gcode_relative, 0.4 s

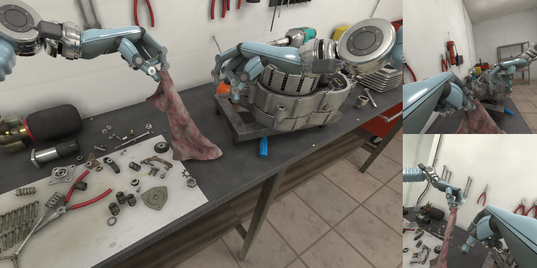R 502 -215 1128, 8 44 -90, 89 37 26, 21, tips 17 58 128, 16 119 128, 7 70 82, -10 63 72, -21 61 63. L 578 -79 1151, -35 -44 -83, -54 82 -21, 0, tips 16 -78 126, 19 -90 127, 7 -72 68, -10 -65 58, -22 -63 51. Head -19 41. Camera 126 -27 1356, 71 -24 -66, -32 -95 0

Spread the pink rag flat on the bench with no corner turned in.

T1 G91 G1 X-2.5 Y-3.1 Z1.9 A0.0 B0.0 C0.6 S18.5
T2 G91 G1 X0.0 Y0.1 Z0.0
